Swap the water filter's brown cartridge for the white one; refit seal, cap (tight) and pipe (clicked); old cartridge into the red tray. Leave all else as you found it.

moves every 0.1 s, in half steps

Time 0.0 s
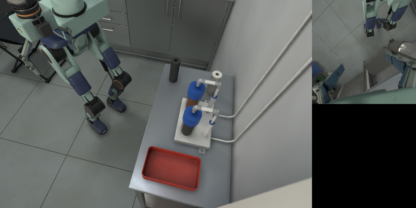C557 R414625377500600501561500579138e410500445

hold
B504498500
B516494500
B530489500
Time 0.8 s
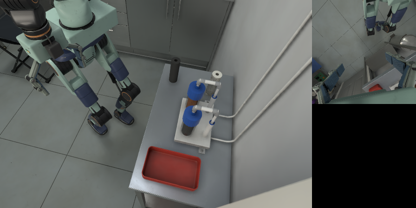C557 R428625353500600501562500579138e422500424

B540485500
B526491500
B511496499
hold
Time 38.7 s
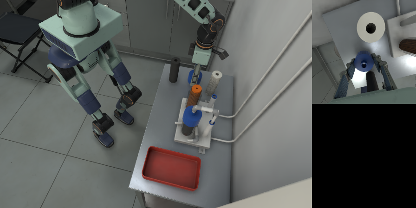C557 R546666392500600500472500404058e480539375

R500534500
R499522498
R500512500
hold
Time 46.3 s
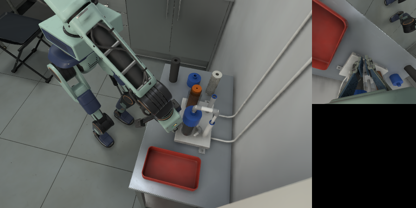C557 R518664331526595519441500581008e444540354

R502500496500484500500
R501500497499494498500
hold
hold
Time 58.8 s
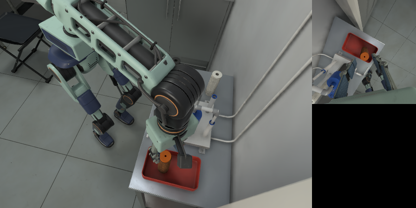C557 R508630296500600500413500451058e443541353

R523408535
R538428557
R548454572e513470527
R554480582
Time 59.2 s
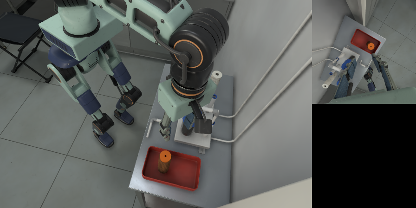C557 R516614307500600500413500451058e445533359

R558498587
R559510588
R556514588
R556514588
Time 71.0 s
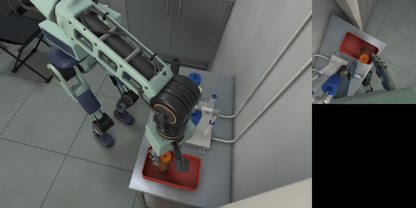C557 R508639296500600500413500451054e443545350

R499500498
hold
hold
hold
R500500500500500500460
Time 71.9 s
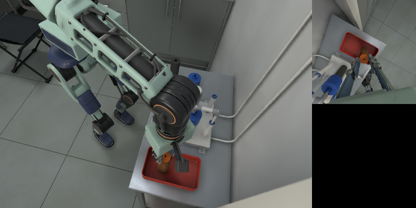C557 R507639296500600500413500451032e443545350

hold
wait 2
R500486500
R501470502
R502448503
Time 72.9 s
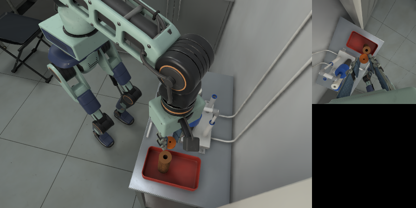C557 R510619302500600500413500451031e443535357

R545462585
R548482593
R548490593e512474528
R548492593e513478527
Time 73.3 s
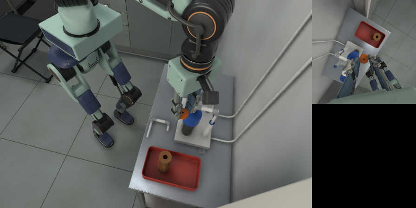C557 R521614321500600499413500451031e446527364

R548492593e519480528
R548494598
R546500594
R544516588
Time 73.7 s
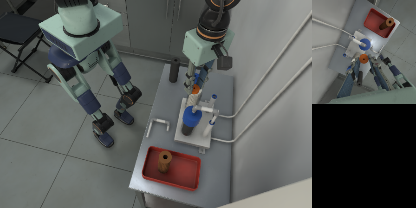C557 R531613342500600499413500451031e450523371

R541536579
R529558555
R520574537
R509562518
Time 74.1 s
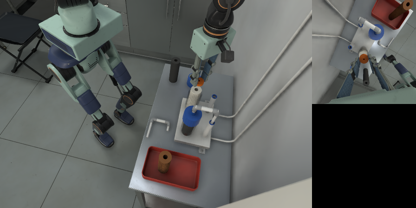C557 R538624355499600500413499451031e457525372

R502540506
R498518501
hold
hold
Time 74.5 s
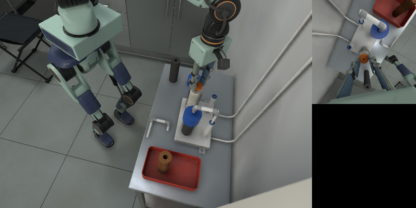C557 R538630356500600500413500451031e458526371

hold
hold
R500506500
R500512500
R500516500
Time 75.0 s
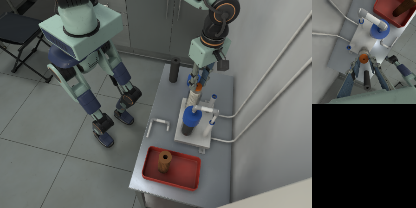C557 R538631356500600500413500451031e458527370

R500516500
R500514500
R500510500
R500506500
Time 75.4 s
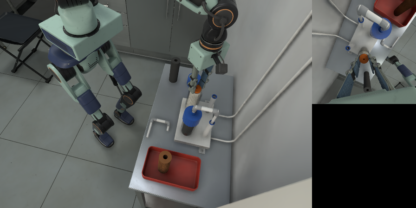C557 R538634356500600500413500451031e459528370

hold
hold
R500502500500500500540
R500502500500500500540
R500500500500500500540
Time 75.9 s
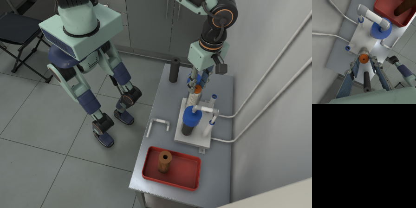C557 R538634356500600500413500451043e459528370

R500498500500500500535
hold
hold
hold
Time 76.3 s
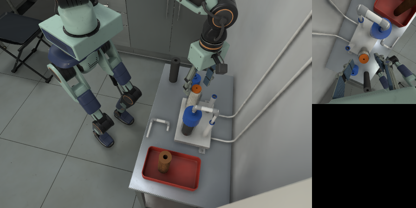C557 R538634356500600500413500451078e459528370

hold
hold
hold
R501488502
R501476502
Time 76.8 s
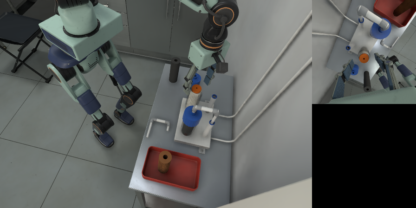C557 R538632356500600500413500451078e459528370

R502464506500492500500
R503462515500482500500
R508478533500476500500
R511500553500474500500
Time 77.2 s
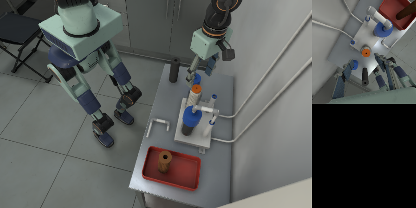C557 R539627361500600500420500439078e458525372

R516520574500470500500e515504504
R519528586500468500500
R520536588500464500500
R519544586500462500500
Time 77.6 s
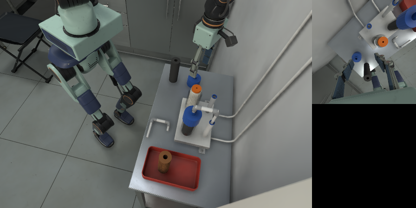C557 R543633379500600499439500421078e463526374

R518560574500460500500
R514572560500460500500
R509578542503462501500
R504574524502468499500
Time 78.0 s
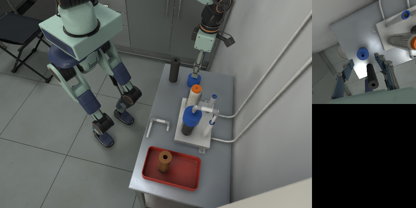C557 R546649391499600500464500407078e472533373

R501556509502478499500
R501532504500488500500
R500514500499494498500
R500504500
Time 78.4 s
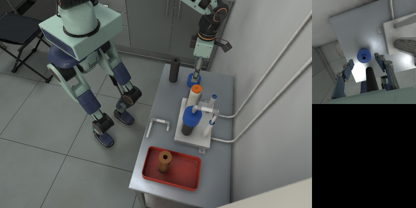C557 R546656392500600500473500404078e475538372

hold
hold
hold
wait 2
R500514500
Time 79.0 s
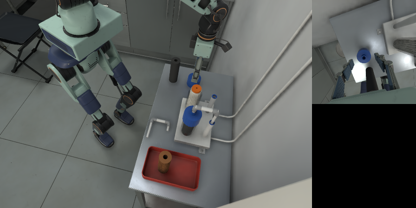C557 R546656392500600500473500404078e475538372

R500530500
R500550500
R500558500
R501550502
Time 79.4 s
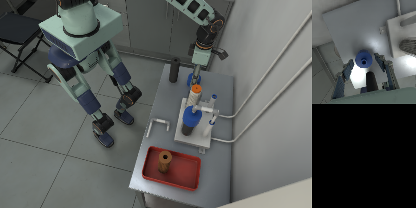C557 R546666392500600500473500404078e479543371

R500536500
R500518500
hold
hold
hold
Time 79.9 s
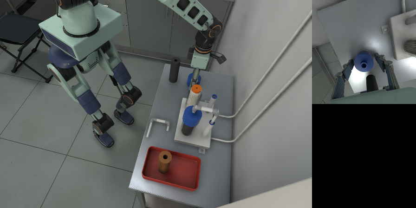C557 R546670392500600500473500404078e481545370

R500500500500500500460
R500500500500500500460
R500500500500500500460
R500500500500500500460
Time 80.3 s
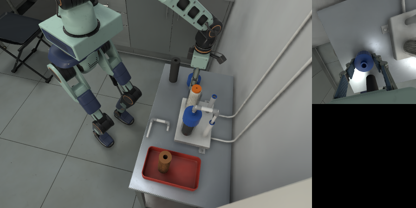C557 R546670392500600500473500404059e481545370

R500500500500500500490
R500500500500500500490
R500498500500500500490
R500486500
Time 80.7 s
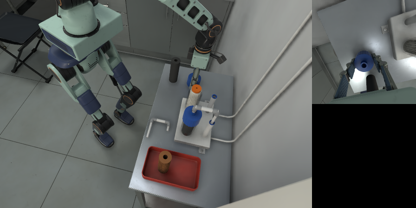C557 R546669392500600500473500404058e481545370

R500468500
R498438497500502500500
R498412489e461460499
R494400477501502502500
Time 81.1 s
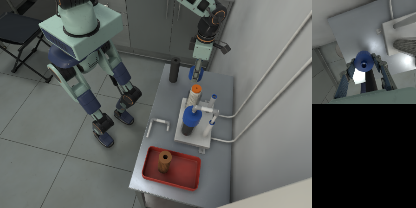C557 R546654390501600500472500404058e475538371

R492402462
R490406449501504502500
R487414437
R483426425
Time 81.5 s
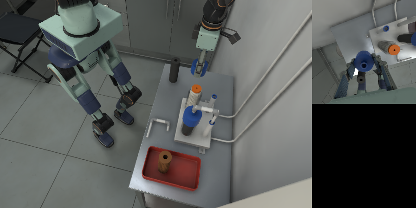C557 R543634379500600500470500405058e464530371

R482434416500502500500
R481442414500504500500
R482456418
R487482434
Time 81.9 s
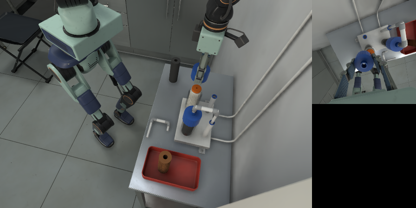C557 R539623361501600500468501405058e456528368

R491508451498502501500
R495526474498502501500
R498530489
R499520498
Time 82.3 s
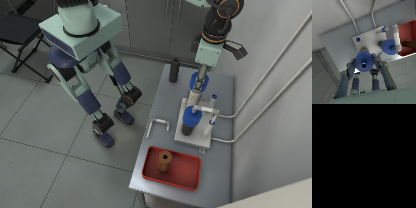C557 R538628356500600500467500406058e455531365

hold
hold
hold
R502514499
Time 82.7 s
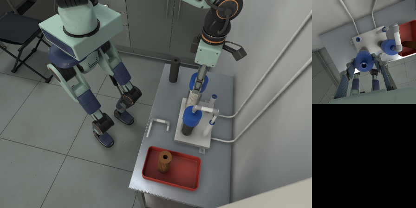C557 R538629356500600500467500406058e455531365

R502528499
R500534500
R498532501
R500528500
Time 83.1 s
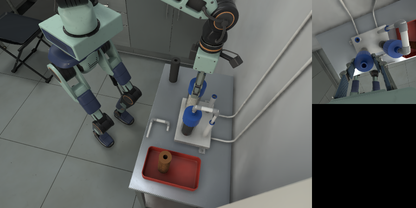C557 R538636356500600500467500406058e457533364

R500520500
R500510500
hold
hold
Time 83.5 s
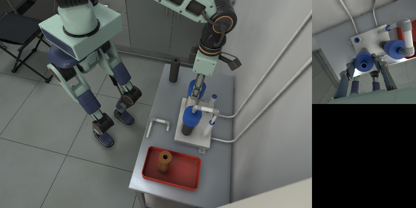C557 R538638355500600500467500405058e458534363

R500502500500524500500
R500502500500548500500e503494508
R500502500500574500500
R500502500500594500500
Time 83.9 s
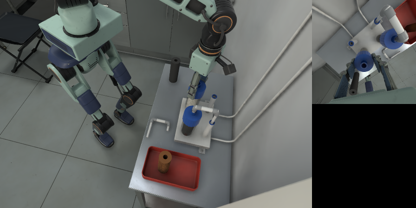C557 R538638355500600500431500428058e459532365

R500502500500604500500
R500502500500604500500
R500502500500604500500
R500502500502604499500
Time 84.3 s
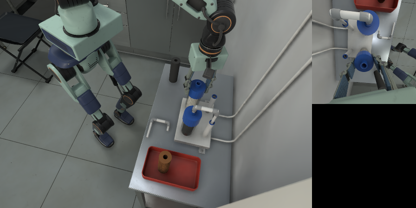C557 R538638355500600500400500499058e462528372

R502502499502604499500
R501502497500604500500
R501502497500606500500
R499502498500604500500
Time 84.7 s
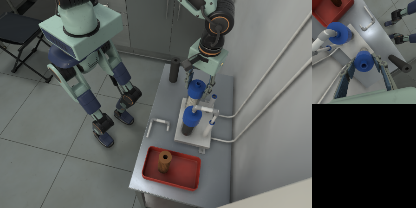C557 R538638355500600501429500571058e465525378

R499502498498602501500
R499502498498604501500e514492522
R499502498500604500500
R499502498500604500500
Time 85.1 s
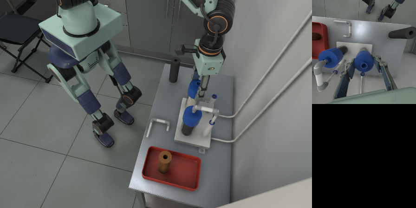C557 R538638355500600500500500600058e468523383

R499502498500604500500
R498502497500606500500
R498502497500604500500
R498502497502604499500
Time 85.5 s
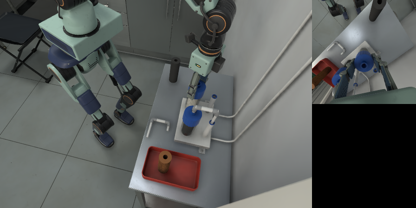C557 R538638355500600500572500570058e472521389

R499502498502604499500
R497502499502604499500
R497502499500604500500
R497502499500606500500
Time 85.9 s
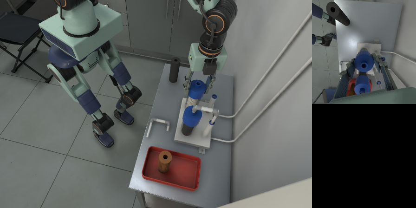C557 R538638355500600500600500497058e475521394

R497502499502604499500
R497502499502604499500
R497502499500604500500
R498502501498604501500
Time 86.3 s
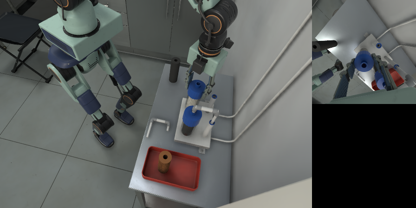C557 R538639355500600500568500427058e478521400

R498502501500604500500
R498502501500602500500e512504518
R500502500501604502500
R500502500501602502500
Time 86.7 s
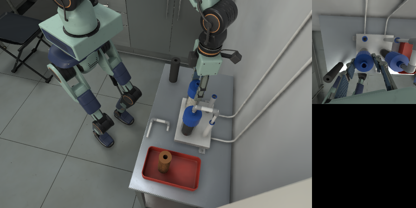C557 R538639355500600500496500400058e481522404

R500500500500582500500
R500500500500560500500
R500500500500532500500
hold
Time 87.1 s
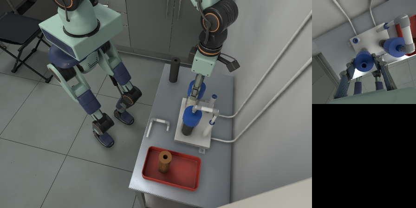C557 R538639356500600499460500409058e484523408

hold
R500500500500500500510
hold
hold
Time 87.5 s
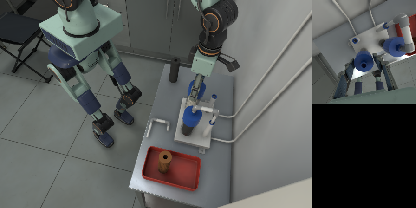C557 R538639355500600499459500409068e484523408

hold
R500500500502496499500
R500500500500478500500
R500500500500454500500
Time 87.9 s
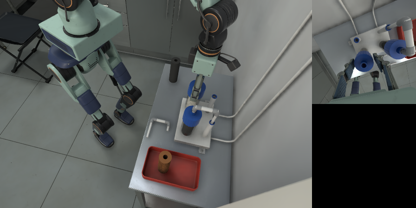C557 R538639356500600500471500404068e483522407

R500500500500426500500
R499500498500406500500
R499498498498396501500
R500498500498398501500
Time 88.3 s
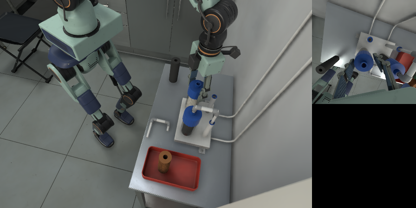C557 R538639355500600500541500409068e481522403

R500500500500398500500
R499500498500396500500
R499500498500396500500
R500500500500396500500
